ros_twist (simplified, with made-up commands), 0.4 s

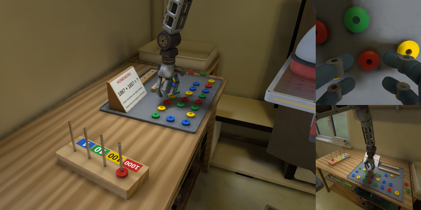R 719 -79 58, -1 1 -100, 7 100 1, 36, tips 18 -26 146, 18 26 146, -18 26 146, -18 -26 147. Base. Camera 178 822 587, 48 -73 -49, -83 -55 1

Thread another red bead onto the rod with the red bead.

twist: {linear: {x: 0.003, y: 0.001, z: -0.034}, angular: {x: -0.01, y: 0.00, z: 0.00}}
gripper: {position: 0.033}
thumb: {thumb_x: 0.000, thumb_y: 0.007, thumb_z: 0.000}
index: {index_x: 0.000, index_y: -0.010, index_z: 0.001}
middle: {middle_x: 0.000, middle_y: -0.008, middle_z: 0.000}
ring: {ring_x: 0.000, ring_y: 0.009, ring_z: 0.001}
cmd_vel: {linear: {x: 0.000, y: 0.000}, angular: {z: 0.000}}
